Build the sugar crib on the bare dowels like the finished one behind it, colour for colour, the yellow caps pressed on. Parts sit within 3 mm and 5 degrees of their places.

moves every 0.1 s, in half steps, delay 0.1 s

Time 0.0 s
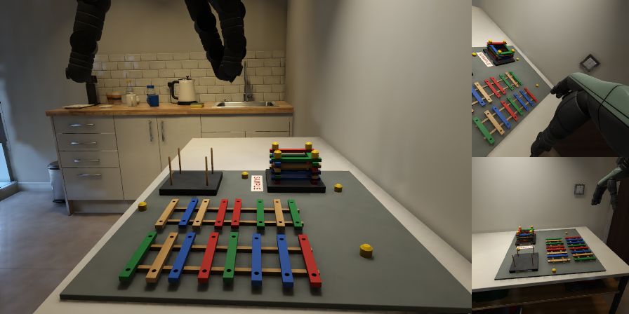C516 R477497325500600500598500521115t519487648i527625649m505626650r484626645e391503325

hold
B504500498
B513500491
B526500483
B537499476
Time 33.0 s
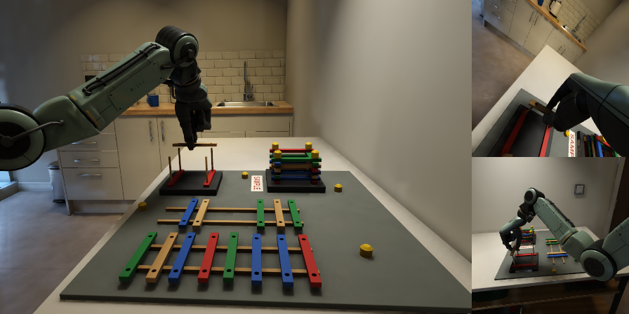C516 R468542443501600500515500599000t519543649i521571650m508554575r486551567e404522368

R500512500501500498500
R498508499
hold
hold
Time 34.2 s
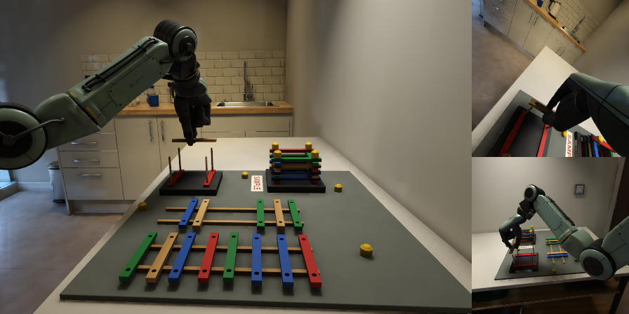C516 R468538443502600500515499599000t520543649i521571650m508554575r486551567e404521369

hold
hold
R500512500499496502500
R502522501499494502500
R503520499500496500500
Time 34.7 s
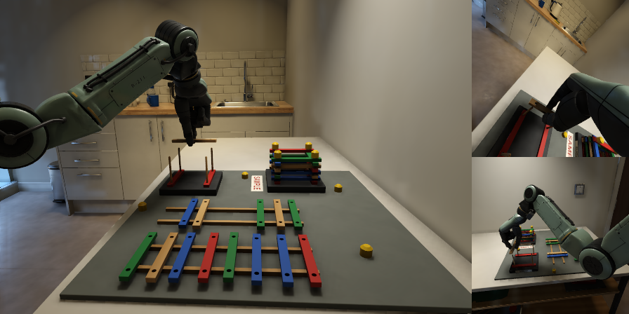C516 R468540443501600500513500599000t520543649i521571650m508554575r486551567e405521369

R501518498
R500514500
R500510500
R500506500
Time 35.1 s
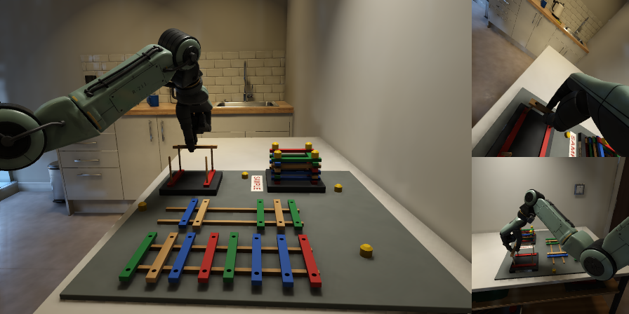C516 R468544443501600500512500599000t520543649i521571650m508554575r486551567e404522368

hold
hold
hold
R498508499
R498520499
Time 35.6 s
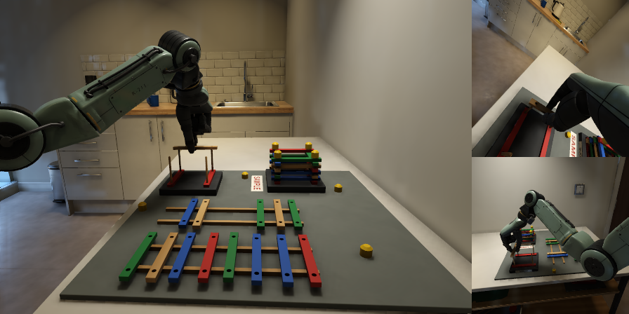C516 R468544443501600500512500599000t520543649i521571650m508554575r486551567e404522368

R500536500
R500546500
R500548500
R500546500
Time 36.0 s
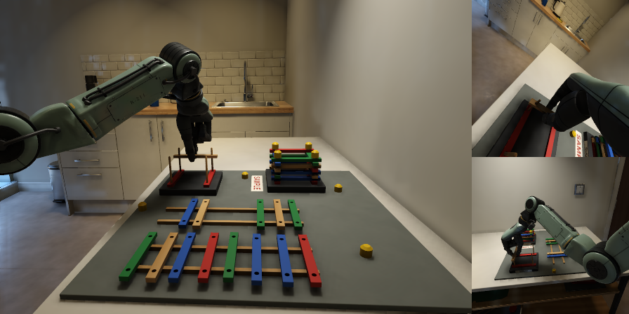C516 R468551443501600500512500599000t520543649i521571650m508554575r486551567e402523367

R500534500
R500520500
hold
hold
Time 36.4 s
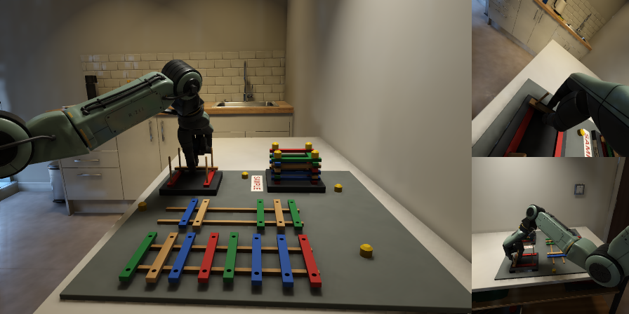C516 R468559443501600500512500599000t520543649i521571650m508554575r486551567e400524365

hold
hold
Rt502509498i502490497
Rt500503499i500497499
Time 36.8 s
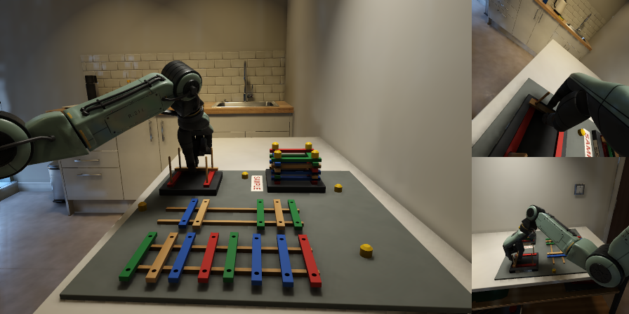C516 R468559443501600500512500599000t520543649i521571650m508554575r486551567e400524365

Rt500499500i500501500
hold
Ri500501500
Rt500499500
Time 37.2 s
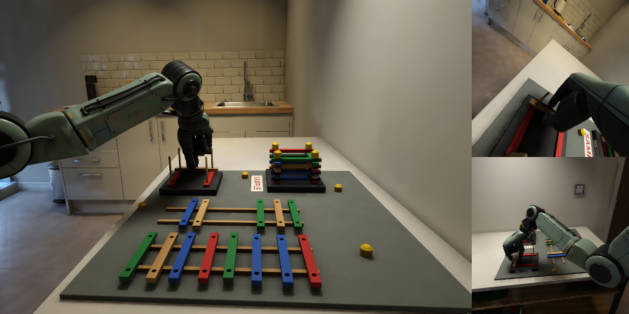C516 R468559443501600500512500599003t520541649i521572651m508554575r486551567e400524365

Rt500497500i499503500
Rt500494499i499506499m500498503r500499503
Rt500495500i499504500m500499505r500498507
Ri500502500m500499510r500497508
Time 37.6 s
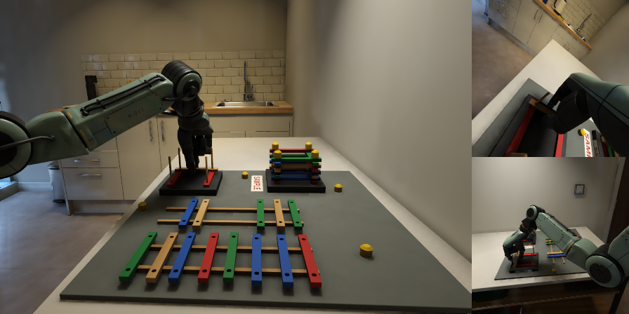C516 R468559443501600500512500599008t520537648i521577650m508553577r486551569e400524365

Rr500498508
Rm500500504
R500496500m500500503r500500503
R500484500m500500503
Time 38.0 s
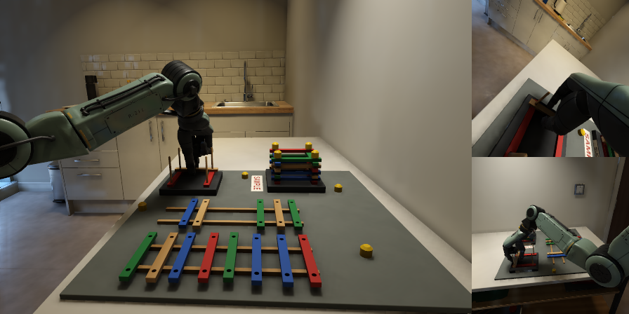C516 R468559443501600500512500599011t519535649i521578650m508552585r486548578e400524365

R500468500
R499442497m500501502r500500501
R499422494500502500500
R500422478500508500500
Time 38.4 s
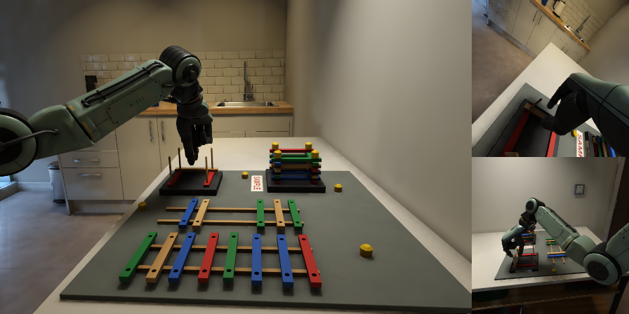C516 R468552443501600500512500599011t519535649i521578650m508552588r486548579e402523366

R503436461499518502500
R504460437496536502500
R504482420496554502500
R502494419496562502500
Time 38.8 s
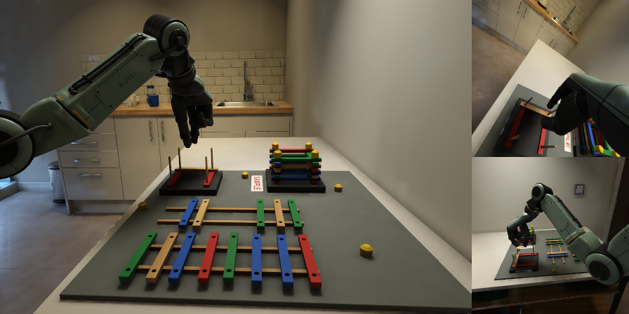C516 R468538435501600499528501596011t519535649i521578650m508553589r486548580e402524365

R503500425495566504500
R504502430495566504500
R506502431496566502500
R506504431498566503500
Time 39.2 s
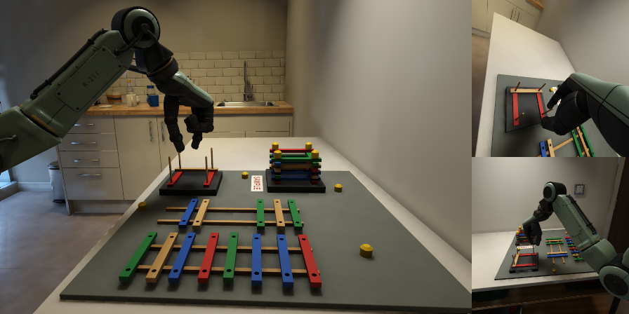C516 R469537416497600497574504567011t519535649i521578650m508553589r486548580e393529358

R504506430497566505500
R503514429497566505500
R504526430497566505500
R504544430497562505500
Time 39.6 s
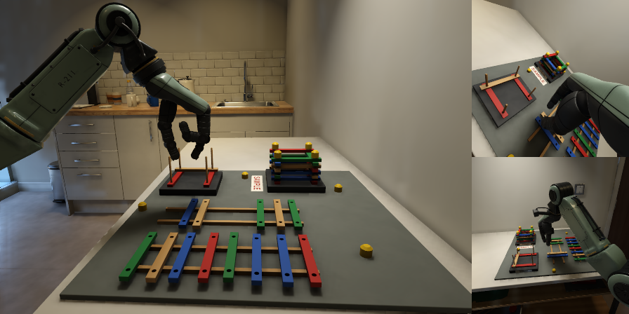C516 R470539400492600499597507523011t519535649i521578650m508553589r486548580e387531354

R504558435498556503500
R504560449497536501500
R501552467497516501500
R500538483
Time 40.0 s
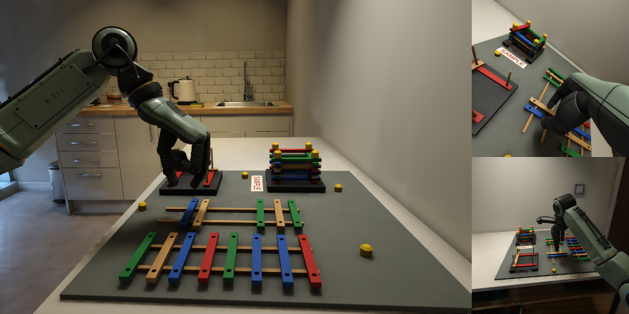C516 R471551388490600502599510489011t519535649i521578650m508553589r486548580e381533350

R500526493
hold
R500502500
hold
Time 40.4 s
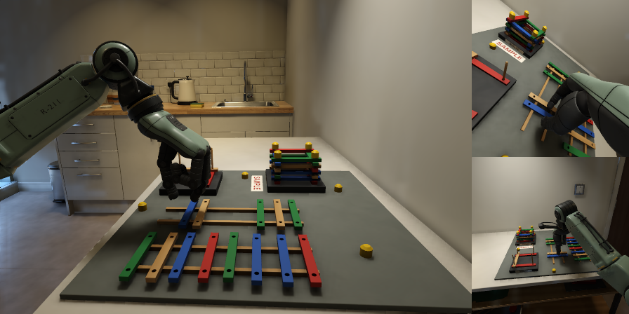C516 R471555386490600501599510488011t519535649i521578650m508553589r486548580e378533348

hold
R500514500t500502500i500498500
R500526500500502500500t500506499i500494499m500500499r500500499
R500524500t500502500i500498500m500500501r501500500
R500516500t500503499i500497499
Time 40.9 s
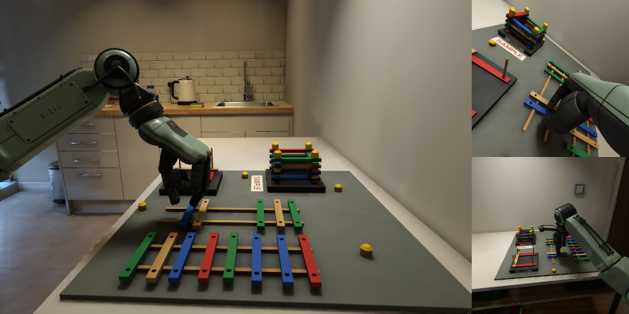C516 R471558386490600501599510487008t520537649i521575650m508553589r486548580e377534347

R500510500t500499500i500501500
R497506501
Rr499500500
R496500499
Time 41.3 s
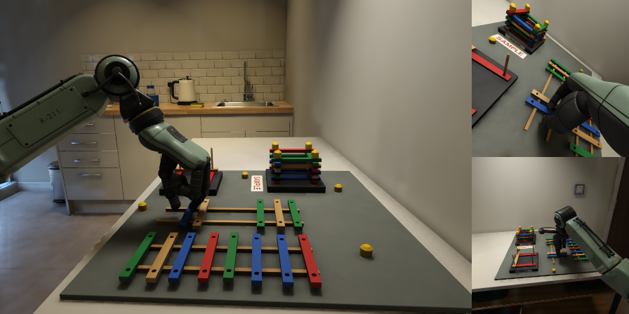C516 R470561386490600501599510487006t520538648i521574650m508553590r487548580e376534347

R493502500
R492500502
R492500502
R494502501
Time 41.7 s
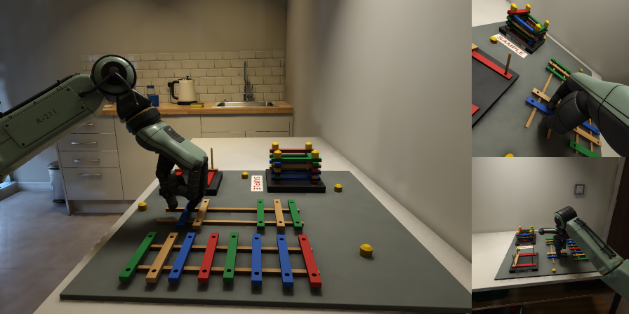C516 R469561386490600501599510487007t519538648i521575650m508553590r486548580e375534346

hold
hold
R504506505500500490500
R509510511498500479500i500500501
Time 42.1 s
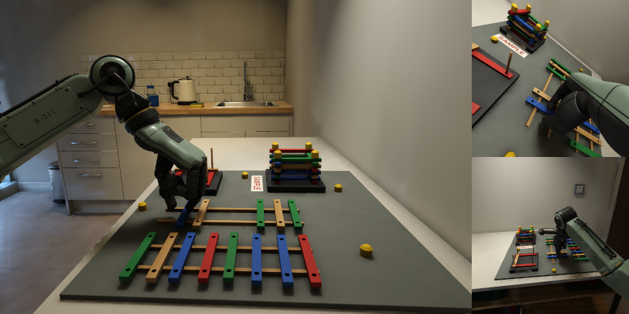C516 R469561387491600501599509487007t519538648i521574650m508553590r486548580e374534346

R508512510
R505512506
R504512501i500500499
R503508499i500500499
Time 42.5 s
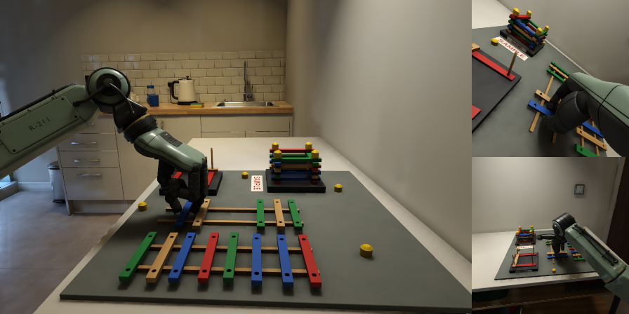C516 R471564388500600500599500487007t519538648i521575651m508553590r486548580e371534345

R500504500
hold
R498500499
hold
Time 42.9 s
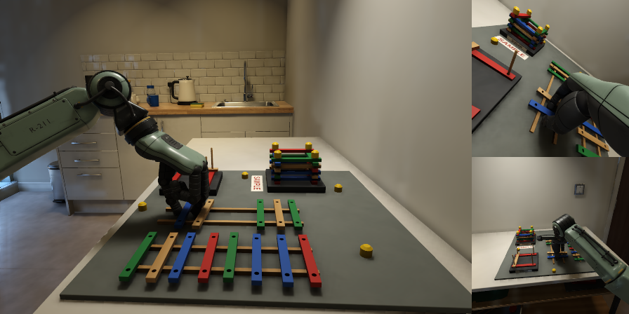C516 R471564388500600500599500487007t519538648i521575650m508553590r486548580e371534345

Rt500501500i500499500
Rt500504500i500496500
hold
Rt500504500i501496500
Rt500499500i500499500
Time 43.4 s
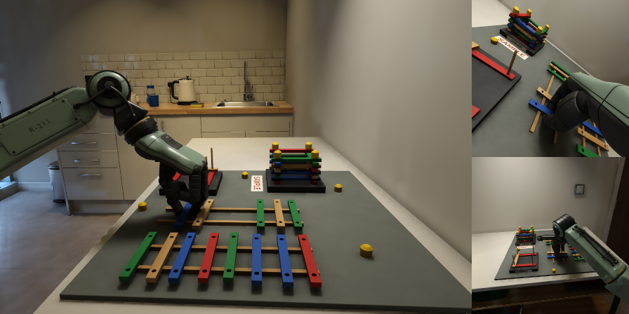C516 R471564388500600500599500487003t520541649i521572650m508553590r486548580e371534345

Rt500504499i500495499m500500499r500500499
Rt501509497i502491497m500499496r500500497
Rt501512496i502488496r500500496
Rm500500496r500500496
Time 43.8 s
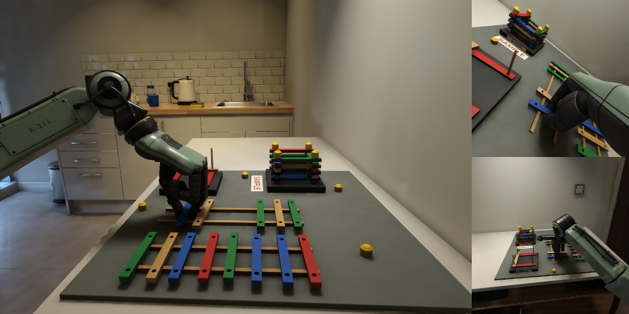C516 R471564388500600500599500487000t520542648i522570650m508552587r486548578e371534345

Rt501511497i501489496m500500496r500500496
R500498500m500500496r500500497
R500486500m500500496r500501497
R500470500501498498500m500500496r500501497
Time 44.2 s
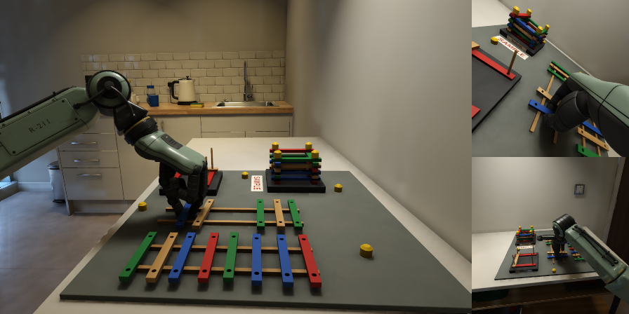C516 R471564388500600500599500487000t519542648i521570650m508552583r486548573e371534345

R500446500500488500500
R500428500498476499500m500500496r500501497
R501424503500458500500
R501430506499444502500
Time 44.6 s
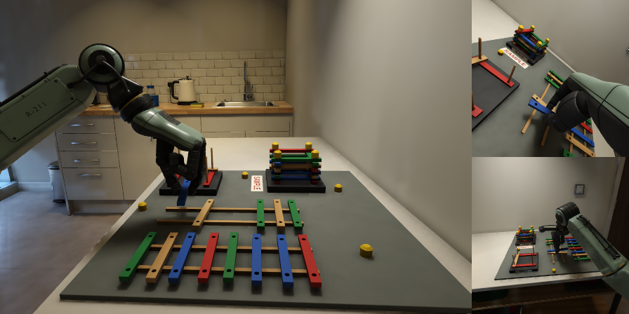C516 R470551388501600500600499500000t519542648i521570650m508553578r486550569e373534346

R499440512499438502500m500501498r500502499
R497450522500436500500
R496464534500438500500
R495474543500438500500
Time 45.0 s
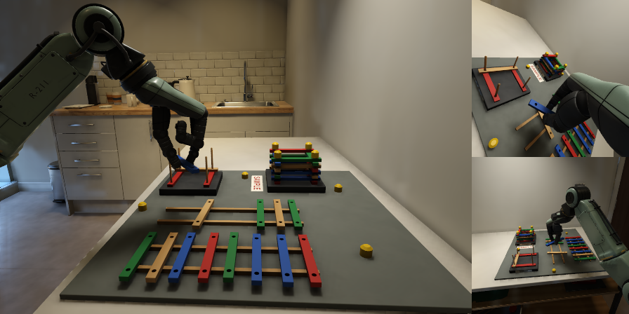C516 R470539391501600499591500541000t519542648i521570650m509553576r486551568e380533347

R493486549502436501500
R494494551501438503500
R494498554499438502500
R492500558502438501500
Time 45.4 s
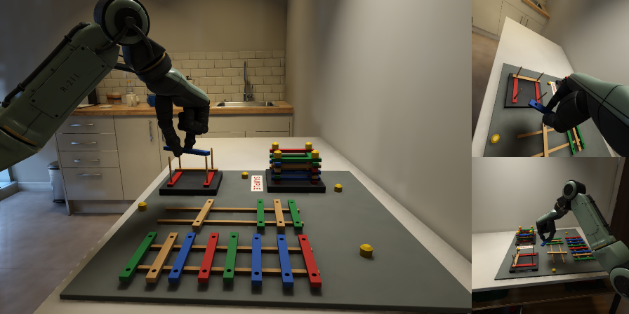C516 R469536401501600499562500579001t519542648i521570650m509554575r486552568e390531350

R491502562502442501500
R490502564502448501500
R491504555502464501500
R495508543502482501500
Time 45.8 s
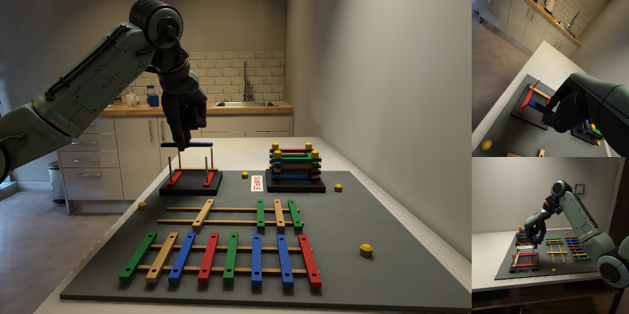C516 R467536416502600500518500598001t519542648i521570650m509554575r486552568e400527356

R495512525
R499512509
R499508502
hold
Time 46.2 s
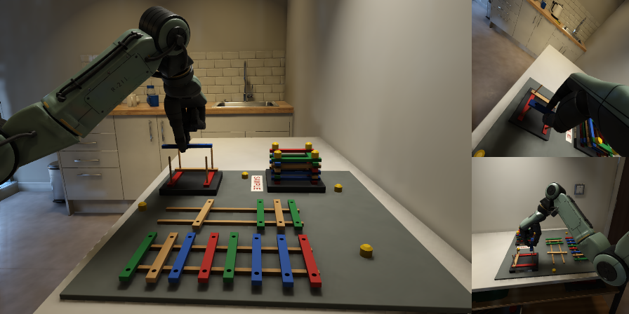C516 R466538421501600500513500599001t519542648i521570650m509554575r486552568e401526358

R500500500
Rt503512497r500500499
R500502500
R500512500500504500500
R499522502500506500500
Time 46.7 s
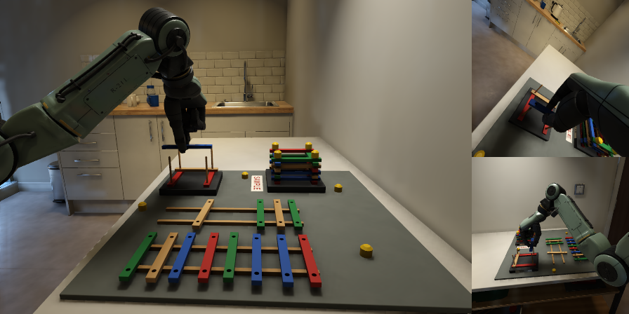C516 R466538421501600500514500599000t520542648i521570650m509554575r486552567e400526358

R499522502
R500518500
R500514500
R500512500
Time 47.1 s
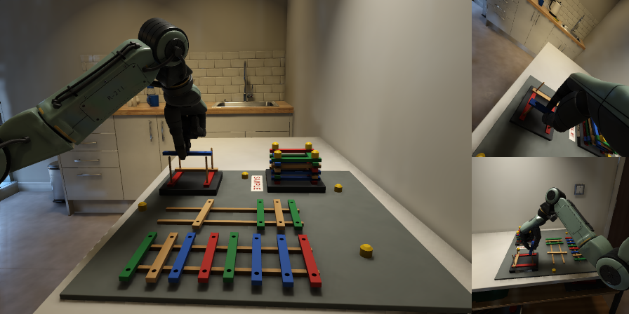C516 R466543421501600500516500599000t521543648i521570650m509554575r486552567e398527357

hold
hold
R500502500
hold
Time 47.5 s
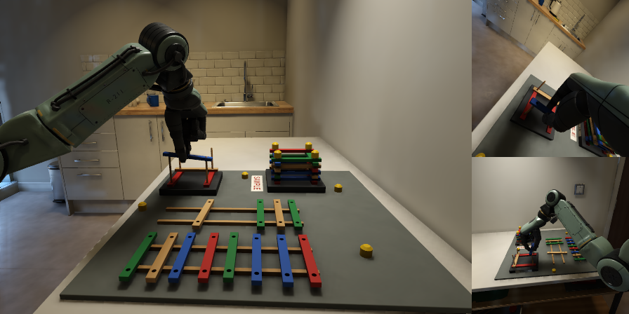C516 R466544421501600500516500599000t520543648i521570650m509554575r486552567e398527357

hold
R500496500t501511496
R500492500
R500488500
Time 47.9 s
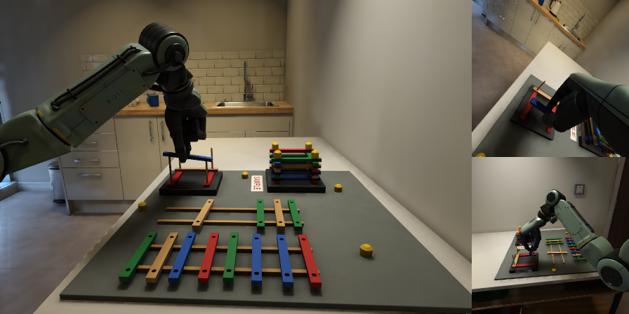C516 R466544421501600500516500599000t520543648i521570650m509554575r486552567e398527357

R500484500
R500476500
R500472500
R500482500
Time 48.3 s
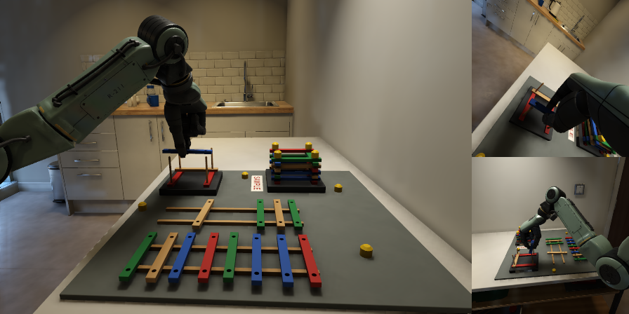C516 R466540421501600500516500599000t520543648i521570650m509554575r486552567e399527357

hold
hold
R499512497498496499500
R499524497498492499500
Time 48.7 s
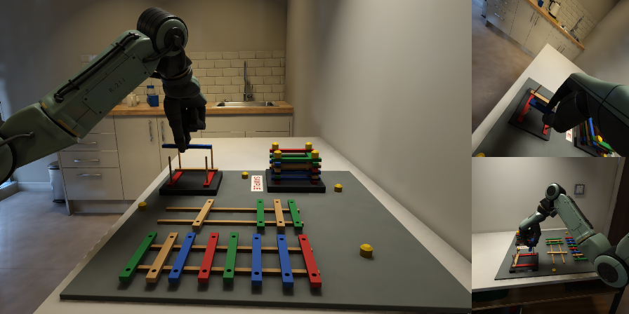C516 R466538421501600500516500599000t520543648i521570650m509554575r486552567e400526358

R498526499500494500500
R500520500
R500514500
R500510500
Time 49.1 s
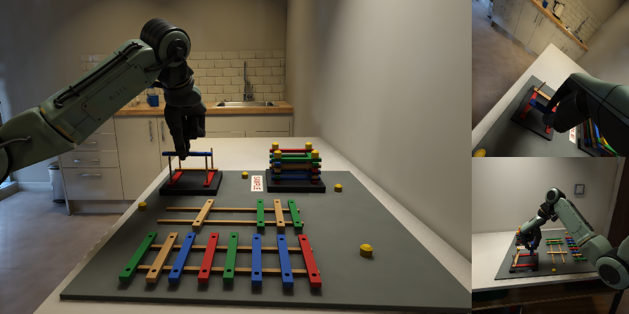C516 R466543421502600500512500599000t520543648i521570650m509554575r486552567e399527357

R500506500
hold
hold
R500508500
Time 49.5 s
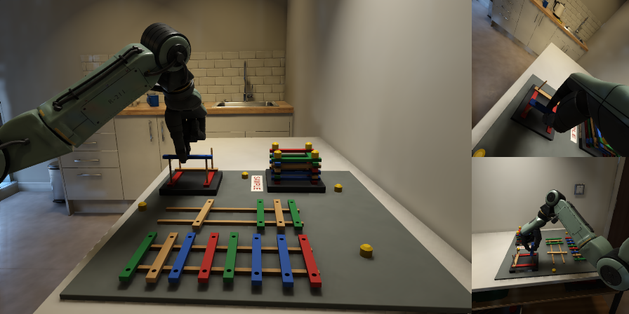C516 R466545421502600500512500599000t520543648i521570650m509554575r486552567e398527357

R500520500
R500534500
R498546499
R498550499
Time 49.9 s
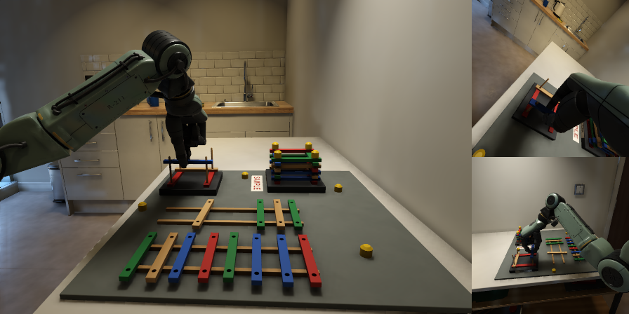C516 R466549421502600500512500599000t520543648i521570650m509554575r486552567e397528356

R500546500
R500532500
R500520500
hold
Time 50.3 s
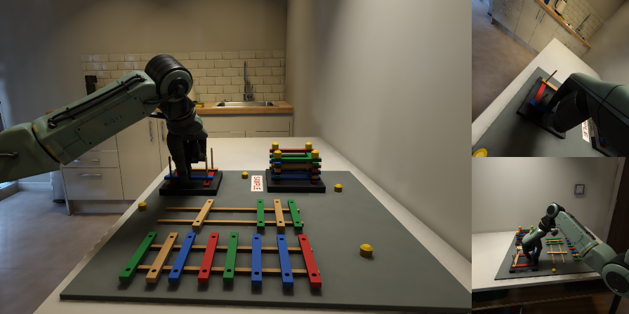C516 R466559421501600500512500599000t520543648i521570650m509554575r486552567e393529355

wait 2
R500500500
Rt501508498i502492498
Rt500503499i500497499
Rt500499500i500501500
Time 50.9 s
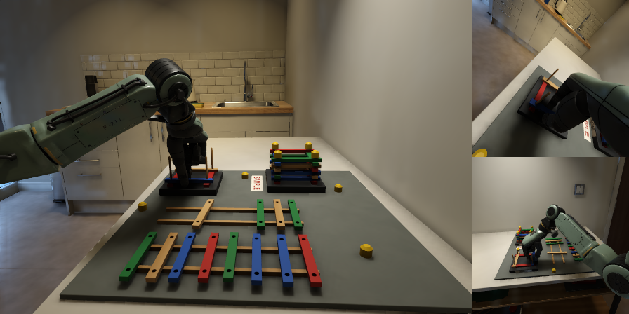C516 R466560421502600500512500599000t520543648i521571650m509554575r486552567e393529354

hold
Rt500499500i500501500
hold
Rt500497500i499503500
hold
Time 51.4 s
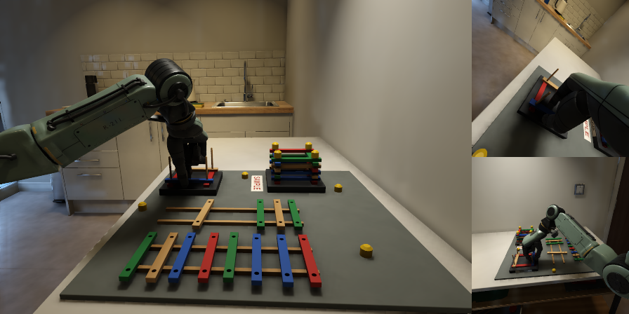C516 R466560421502600500512500599003t520540648i521573650m509554575r486552567e393529354

Rt500497500m500500502r500499502
Rt500498500i500502500r500498506
Rt500498500m500500506r500499506
Rm500497507r500499507
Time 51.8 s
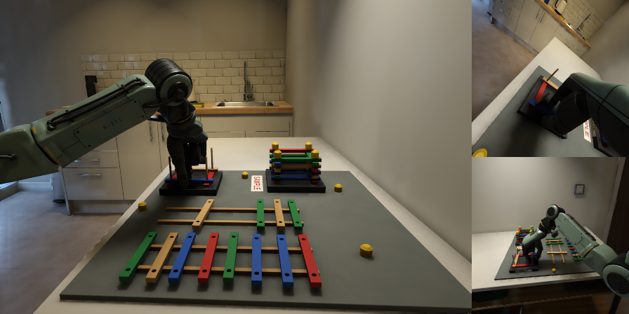C516 R466560421502600500512500599008t519537648i521576650m509554577r486550569e393529354

R500496500m499499509r500499506
R500486500r500499505
R500470500m500502504r500499503
R501444498m500500503
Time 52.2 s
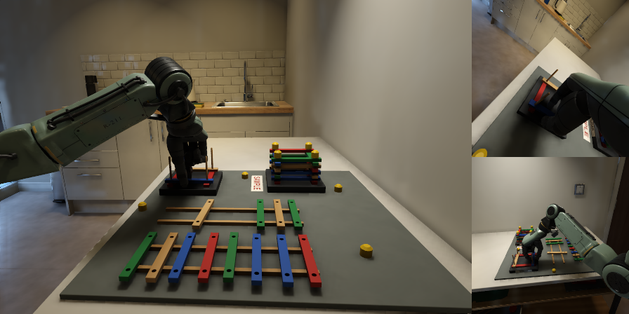C516 R466559421502600500512500599009t519536648i521577650m508552585r486549577e393529355

R501424496500502500500m500500502r500500501
R506424485500512500500m500500502
R512434472500524500500
R517456461499542502500
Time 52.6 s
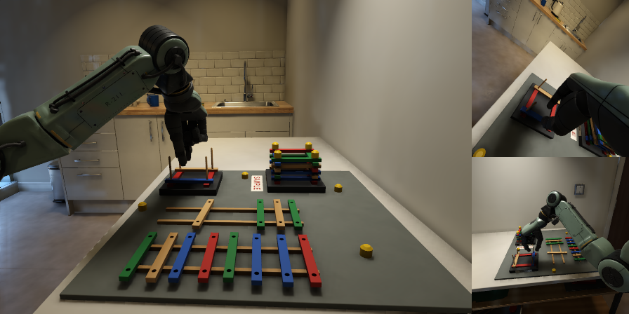C516 R466545420502600500514500599009t519536648i521577650m508552589r486549579e397527356

R520478453501556503500
R519492452502562501500
R519500455500562500500
R518506459498564499500
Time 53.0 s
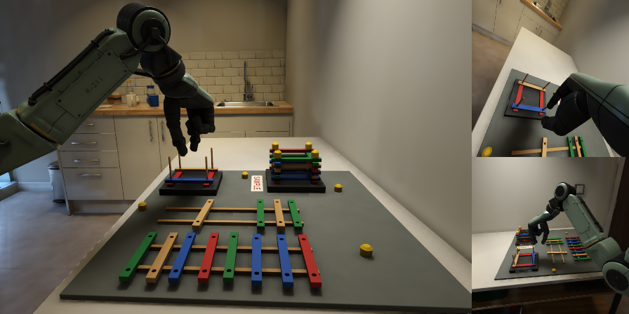C516 R470537411501600500548499588009t519536648i521577650m508553590r486549580e394529353

R517510461498564499500
R516514463500562500500
R516518463500562500500
R515524464497564501500
